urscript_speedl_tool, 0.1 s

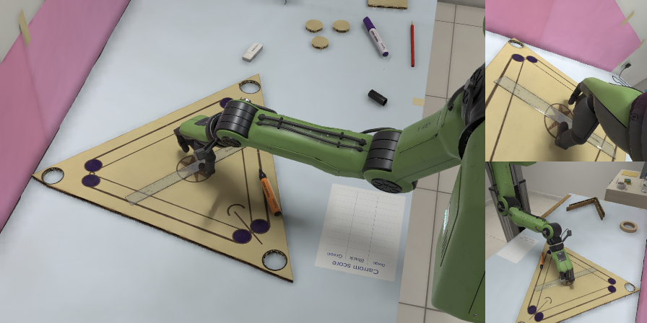R -86 1206 1107, -7 100 3, -61 -6 79, 25, tips 17 19 106, 16 76 107, 6 43 74, -10 40 66. Camera 1235, 1 74 68, 100 -1 0

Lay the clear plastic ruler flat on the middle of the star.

speedl(in_tool([0.003, -0.038, -0.130, -0.39, 0.22, 0.00]), a=5)
rq_move(189)
set_thumb([0.000, 0.000, 0.000])
set_index([0.000, 0.000, 0.000])
set_middle([0.000, 0.000, 0.000])
set_ring([0.000, 0.000, 0.000])
